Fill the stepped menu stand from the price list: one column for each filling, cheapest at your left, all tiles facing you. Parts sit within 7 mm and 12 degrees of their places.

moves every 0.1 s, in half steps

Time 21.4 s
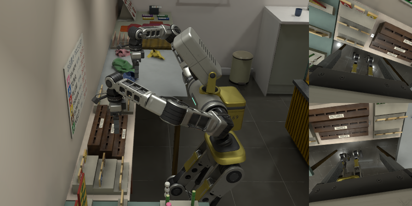C530 R479693672500600500485500599110e528655722 L462710571500600500485500599110e522668532

hold
L507502497500494500500
L520506492500486500500
L535510486500476500500
L547514480500468500500
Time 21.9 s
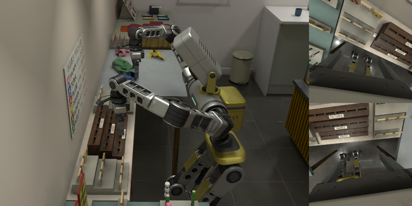C530 R479693672500600500485500599110e528655722 L468712569500600500473500596110e524668528

L554518477500464500500
L555518478500464500500
L555518478500464500500
L554516480500462500500
L555518478501462498500e546498464
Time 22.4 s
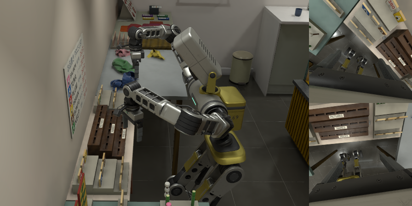C530 R479693672500600500485500599110e528655722 L482717563499600500442500581110e535668516

L555518478501462498500
L555516478501462498500
L555516478498462499500
L555518478498462499500
L554518480500464500500
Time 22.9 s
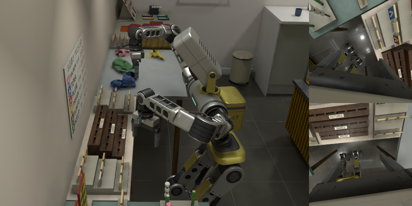C530 R479693672500600500485500599110e528655722 L497722557500600500417500556110e547670507

L554518477500464500500
L554516477500462500500
L555516478501462498500
L555518478501462498500e549522476
L555518478498462499500
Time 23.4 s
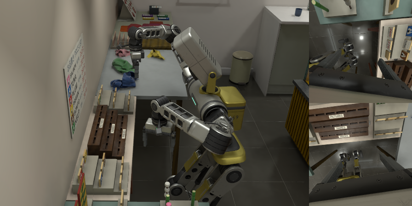C530 R479693672500600500485500599110e528655722 L512726551500600500403500525110e560676500

L554516480498464499500
L544514483500470500500
L531510488500478500500
L517506493501488498500
hold
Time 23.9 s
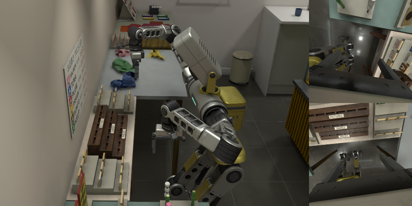C530 R479693672500600500485500599110e528655722 L520729548500600500400500504110e569683495

hold
hold
hold
R499500504
R500498510502502501500
R500496517500506503500
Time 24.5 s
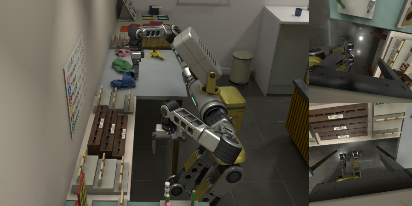C530 R479693674499600501486499599110e529655723 L520729548500600500400500505110e569683495

R501496523500508503500e517498510
R502496531500508503500e525496510
R503494537502508504500e527498514
R504494542501510506500e529502518
R506496546499514504500e532504521
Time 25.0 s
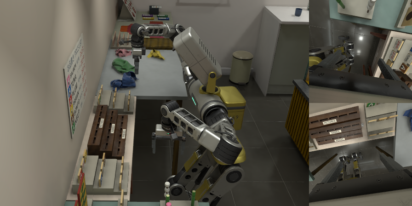C530 R479692682496600501494499600110e535655726 L520729548500600500400500505110e569683495

R507496552499514504500e535506520
R509498556499514504500e538508522
R514500559499516504500e541512525
R516502561498516503500e542516528
R517506562496516502500e542520528
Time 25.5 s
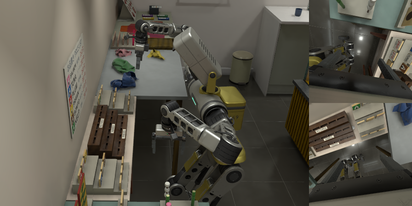C530 R483692698492600500509501600110e545658733 L520729548500600500400500505110e569683495

R519512563493516503500e543524529
R520516561493516503500e543530529
R522522558493514503500e540534526
R524528552492512501500e537540527
R523532546490510500500e533542526
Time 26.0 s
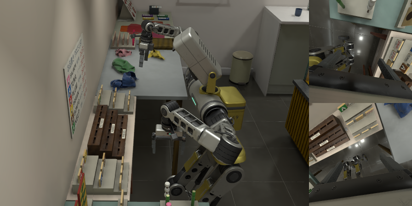C530 R488697712490599494521508597110e557667741 L520729548500600501400500505110e569683495

R521538540488508499500e527546524
R517542532487506498500e522550524
R514546522487502498500
R512548514488500496500e510552520
R508550506488498496500e504554518
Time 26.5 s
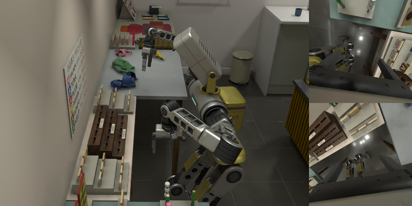C530 R492709720491598481525520595110e562680747 L520729548500600500400500505110e569683495

R502548497488494496500e498554516
R499548487490490497500e488554513
R497546480492488497500e485552511
R494542474492488497500e475546507
R491538469494486498500e472540505
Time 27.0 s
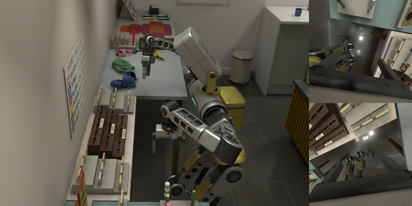C530 R492720716495596473518528594110e559694750 L520729548500600500400500505110e569683495

R489534465496482499500e470534503
R488530462498480499500e464530501
R489524460500480500500e461524499
R489520460502480501500e460518498
R488516462504480501500
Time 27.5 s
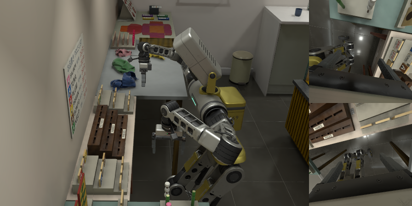C530 R489728706501596471501529596110e550701750 L520729548500600500400500505110e569683495

R490512463506480502500
R492510467509482501500e464500491
R492506470509482501500e469492492 Le502494501
R493504473510484503500e471488492 Le502496501
R493502475512484504500e473488490
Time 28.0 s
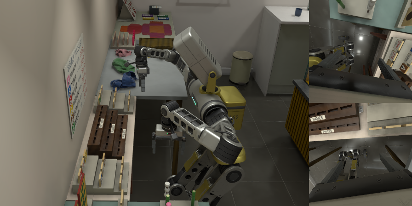C530 R486730697503598480483521596110e540701748 L520729548500600500400500505110e569682495

R494500478512484504500e474484488
R494500484512486504500e477484491
R495498489512488504500e480482490
R497498490512490504500e484478491
R497496493510492503500e487482493
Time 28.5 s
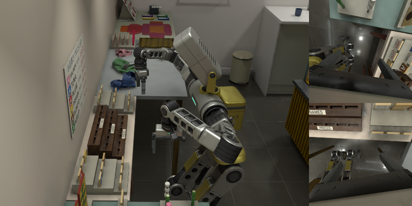C530 R485730693502600491471509595110e534696746 L520729548500600500400500505110e569682495

R498496496510492503500
R497498498509494501500e492482494
R497498498508494503500
R498496499506496502500
R500498500504498501500
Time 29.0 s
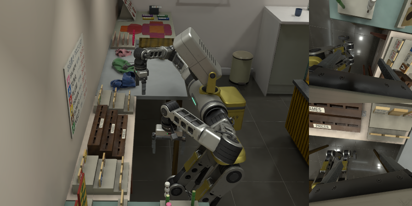C530 R485729693501600499467501594110e532693744 L520729548500600500400500505110e569683495

R500498500504498501500
hold
hold
hold
B500500496
B500500484
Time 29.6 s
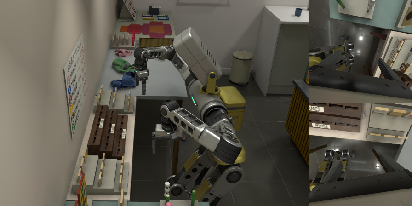C530 R485729693500600500466500594110e532692744 L520729548500600500400500505110e569683496

B500500467
R500500503 L499500502 B501500450
B501500439
B501500435
R502500501 B501500438
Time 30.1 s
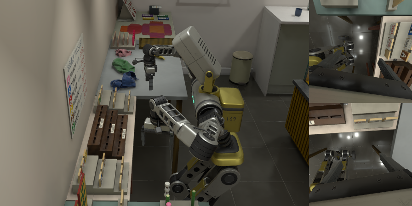C530 R497729707500600500481500598110e554693751 L509729559500600500402500520110e545682500

L500500500 B501500447
B500500462
R498500499 B500500481
R498500496 L501500498 B506500495
B519500499
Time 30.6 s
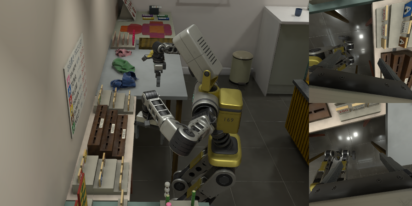C530 R509729718500600500495500600110e569693753 L500729570500600500406500534110e530682505

B535500497
B547500495
B553500493
B552499493
B545499494
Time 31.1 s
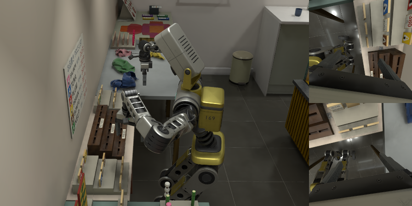C530 R487729723500600500497500600110e548692757 L475729575500600500407500536110e505683510

B531500497
B514500498
hold
L506498499499500502500
hold
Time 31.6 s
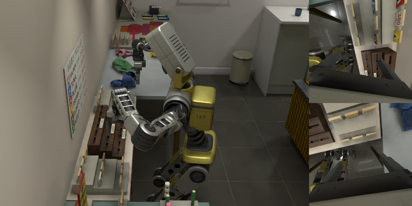C530 R480729725500600500498500600110e541692759 L467729577500600500407500537110e496682512

hold
hold
hold
R483502500500510500460 L488502499500498500460
R464504499500524500460 L475504497500494500460
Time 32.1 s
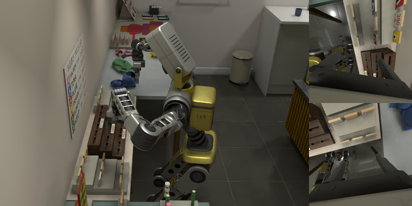C530 R478729725500600500503500600074e540692759 L466729577500600500407500536096e496682512

R438508497500544500460 L455508494500488500460
R418512498500562500460 L439512493500484500460
R405514498500572500477 L428514490500482500460
R402514499500576500500e422474471 L424516489500482500485
R402516499502578501500e424472465 L421518490500480500500
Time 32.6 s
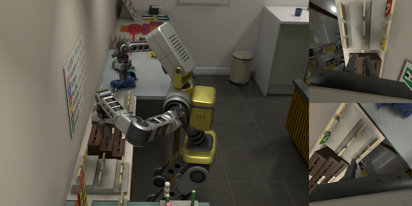C530 R455732725501600500559499581026e523686754 L448733575501600500402501521026e490681515

R401518497500578503500 L421520490500480500500
R401520497500578503500 L423522491500480503500
R404522497502578501500 L425524491500482503500
R406526497502576501500 L431530492499482502500
R412530498500570503500 L440534494500482500500
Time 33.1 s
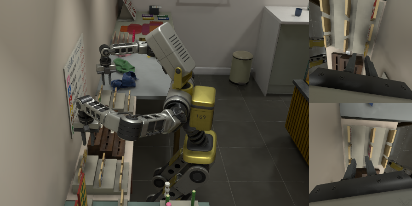C530 R432738724501600500596499530026e502684742 L430739572500600500400500505026e481680522

R431536500499552502500 L461536496500486500500
R454538499499534502500 L480536498502492501500
R477534498500516503500 L492528497
R493526500 L498520499
R499516502 L500510500
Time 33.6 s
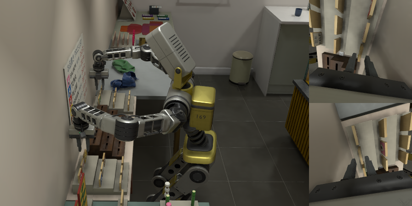C530 R421747724500600500600500502026e493688735 L424747572500600500400500498026e478683524

R500506503500500500500
L500500500
hold
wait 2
R501510498
R504522498
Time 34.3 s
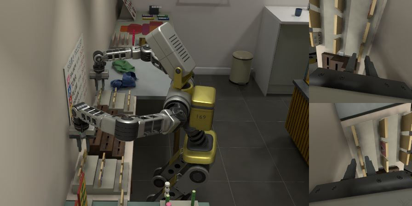C530 R422749724500600500600500502026e493689735 L424747572500600500400500498026e478683524

R503532500
R500532500
R500528500
R500518500
R500510500
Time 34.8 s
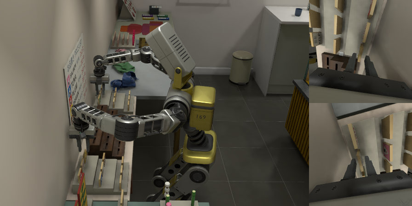C530 R422755724500600500600500502026e493692736 L424747572500600500400500498026e478683524

hold
hold
R500500500500500500474
hold
hold
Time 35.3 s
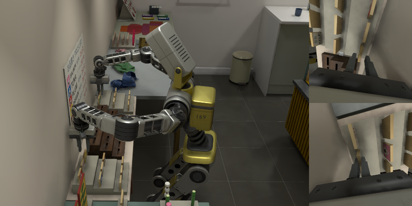C530 R422756724500600500600500502006e492692736 L424747572500600500400500498026e478683524

hold
R500494500
R500474500
R500446497
R502418494e501458491
R503400485
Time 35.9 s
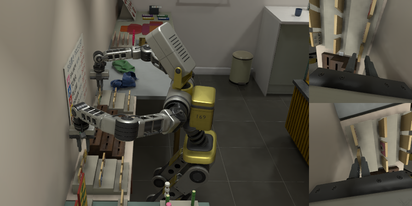C530 R422745723500600500600500502006e493687735 L424747572500600500400500498026e478683524

R509406460
R516428430
R521452406
R523472396
R524488392
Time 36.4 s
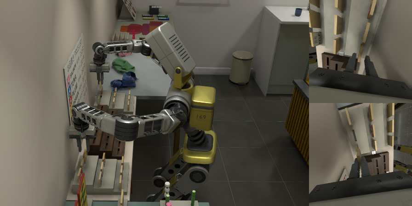C530 R426728705500600500600500502006e493678731 L424747572500600500400500498026e478683524

R525496390e487480471
R525504390e483482466
R524510392e478488462
R524514392e476492458
R524516392e475494452
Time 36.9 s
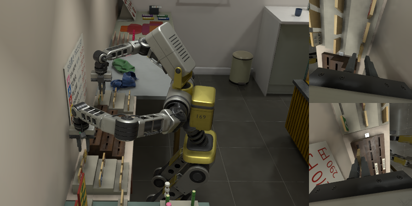C530 R433729676500600500600500502006e488674721 L424747572500600500400500498026e478683524

R524520392e473496446
R524524392e473498441
R523526393
R524526394
R524528394
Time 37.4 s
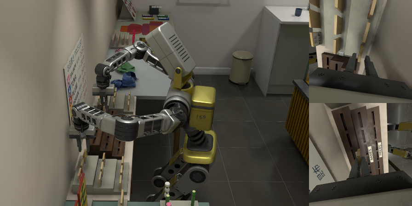C530 R439735647500600500600500502006e481674705 L424747572500600500400500498026e478683524

R524532394
R522536398
R521536402
R518536417
R513534438
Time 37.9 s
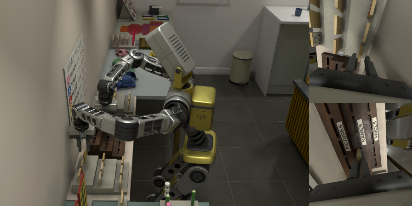C530 R444744623500600500600500502006e476679684 L424747572500600500400500498026e478683524

R506534467
R503528490
R500518500
hold
hold
